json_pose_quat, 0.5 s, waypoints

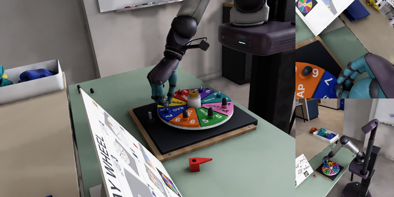R 512 179 90, 0 0 -100, 94 34 0, 7, tips 15 36 124, 24 59 125, 7 57 126, -10 43 56, -22 42 51. Base. Camera 758 813 448, -25 -86 -45, -93 34 -12
{"arm": {"position": [0.512, 0.179, 0.090], "rotation": [0.001, 0.576, 0.818, -0.001], "gripper": 0.007, "thumb": [0.015, 0.036, 0.124], "index": [0.024, 0.059, 0.125], "middle": [0.007, 0.057, 0.126], "ring": [-0.010, 0.043, 0.056], "little": [-0.022, 0.042, 0.051]}, "base": [0.000, 0.000, 0.000]}

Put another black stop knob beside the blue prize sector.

{"arm": {"position": [0.513, 0.179, 0.081], "rotation": [0.001, 0.577, 0.817, 0.000], "gripper": 0.000, "thumb": [0.015, 0.048, 0.120], "index": [0.023, 0.054, 0.123], "middle": [0.006, 0.051, 0.123], "little": [-0.021, 0.041, 0.052]}}
